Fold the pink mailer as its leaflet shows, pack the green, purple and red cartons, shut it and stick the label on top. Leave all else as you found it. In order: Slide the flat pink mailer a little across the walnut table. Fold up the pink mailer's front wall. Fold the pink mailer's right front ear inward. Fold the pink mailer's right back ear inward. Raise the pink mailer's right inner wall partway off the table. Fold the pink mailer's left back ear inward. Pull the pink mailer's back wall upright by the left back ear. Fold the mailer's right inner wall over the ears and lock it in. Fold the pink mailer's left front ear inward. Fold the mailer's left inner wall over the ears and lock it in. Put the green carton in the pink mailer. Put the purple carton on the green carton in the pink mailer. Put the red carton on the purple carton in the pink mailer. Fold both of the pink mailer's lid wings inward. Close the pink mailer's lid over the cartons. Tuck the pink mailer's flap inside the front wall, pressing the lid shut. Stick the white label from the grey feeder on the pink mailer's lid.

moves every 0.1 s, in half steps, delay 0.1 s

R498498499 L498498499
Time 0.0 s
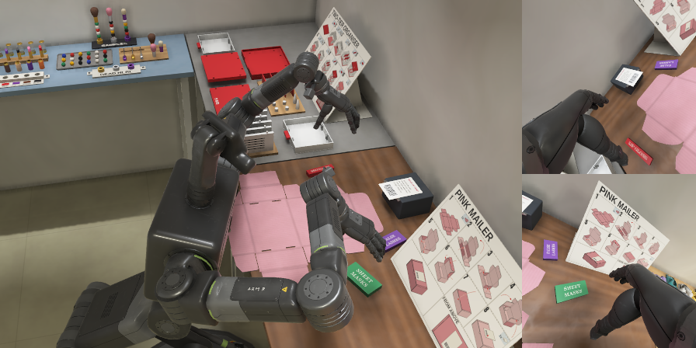C540 R562776504500600500599500486096t515488623i521606624m504606625r487607622l472604602e533731427 L560768622500600500401500514096t515512623i521394624m504394625r487393622l472396602e483772643

R496492499 L496492499
R496480499e495482502 L496478499e503492499
R496462499501500498500e488464504 L494462498501500498500e503478497
R496448499e481448503 L494448498e501462498
R495444496e481446503 L494444498e500452500
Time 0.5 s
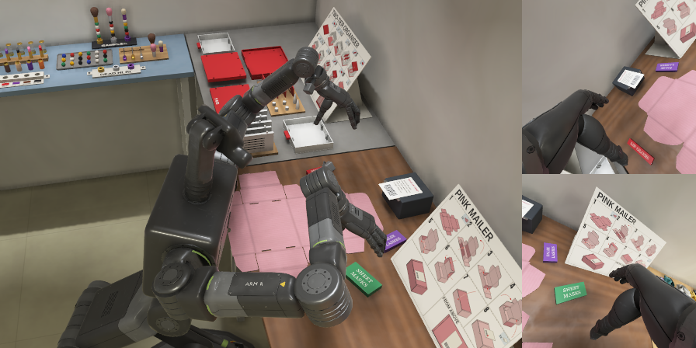C540 R562770504500600500599500486096t515488623i521606624m504606625r487607622l472604602e531727428 L560762622501600500401501514096t515512623i521394624m504394625r487393622l472396602e483769642

R497444497e483448504 L499442497e502446501
R499450497e485452505 L501448498e497452501
R501458498e489458506 L501458498e496458500
R501460498e490458504 L501460498e494460500
R501456498e490454504 L499454497e496456500
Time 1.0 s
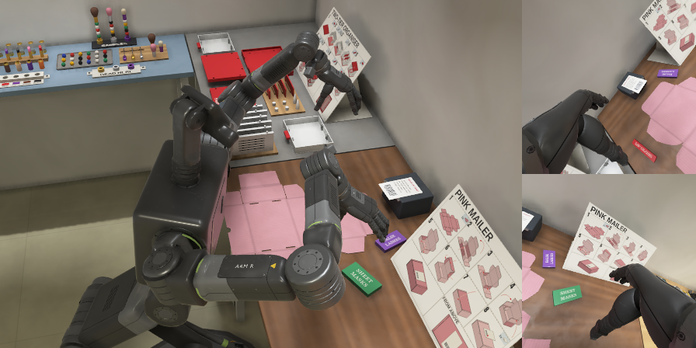C540 R561757504500600500599500486096t515488623i521606624m504606625r487607622l472604602e527714428 L560749622500600500401500514096t515512623i521394624m504394625r487393622l472396602e483756642

R499458497e490454504 L499454497e496458499
R499460497e491456505 L499458497e498458499
R499462497e491458505 L501460496e499462497
R501470498e494462504 L501470496e501472496
R501484498e499476504 L501482498e504488495
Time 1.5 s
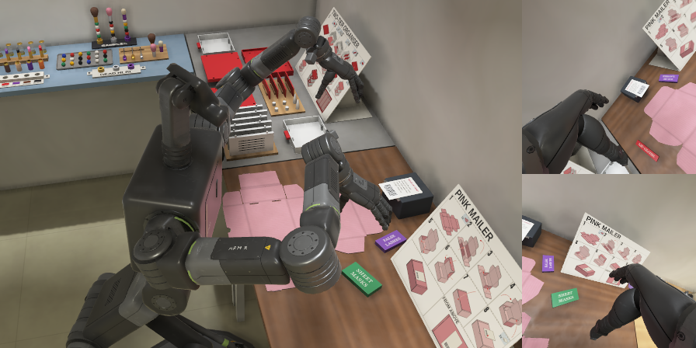C540 R562747504500600500599500486096t515488623i521606624m504606625r487607622l472604602e524702428 L560739622500600500401500514096t515512623i521394624m504394625r487393622l472396602e482744642

L501496498e506500496
Le505504498
hold
R499494497500500500500 L499492497500500500500
hold
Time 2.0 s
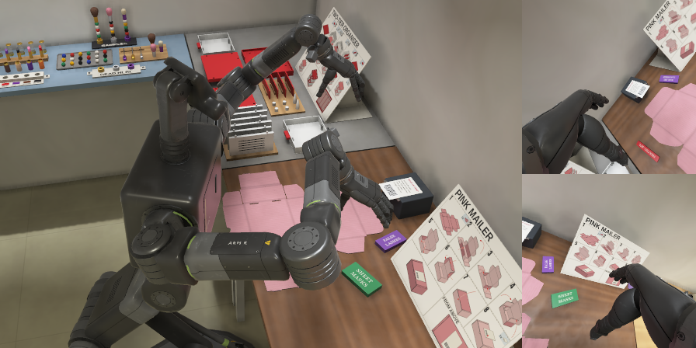C540 R562746504500600500599500486096t515488623i521606624m504606625r487607622l472604602e524700428 L560738622500600500401500514096t515512623i521394624m504394625r487393622l472396602e483743642

R497494469501492498500
R496490425501478492500
R491490393502470490500 L497496497
R490490381503466488500
R491488384503466488500
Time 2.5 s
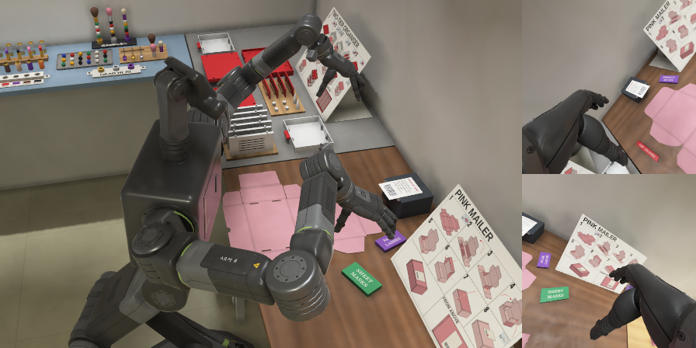C540 R561745488505600501600495502096t515488623i521606624m504606625r487607622l472604602e517702412 L560738622500600500401500514096t515512623i521394624m504394625r487393622l472396602e483743642

R494488387502466490500
R493490389502468490500
R493490389502468490500
R494490387503468488500
R494490386503466488500
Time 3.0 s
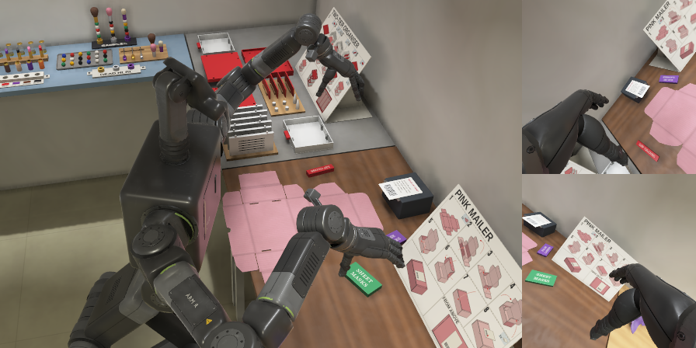C540 R560742459514599506594485532096t515488623i521606624m504606625r487607622l472604602e492713384 L560738622500600500401500514096t515512623i521394624m504394625r487393622l472396602e483743642

R495492410501474492500
R498494458500488496500
Re490492498
R501500503 L502500501
hold
